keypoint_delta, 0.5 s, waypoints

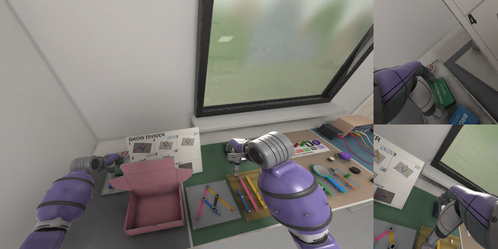R 180 424 291, 0 100 0, 3 0 100, 96, tips 15 -12 123, 21 106 124, 4 106 125, -13 107 122. L -372 614 370, -1 100 0, 4 0 -100, 67, tips 16 -6 125, 21 -87 126, 4 -87 125, -13 -82 122. Base. Camera 635, 0 64 77, 100 0 0

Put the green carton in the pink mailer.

R499500500 L501459481501500515501500485t500489500i500506500m500505500r500500500 B499500500
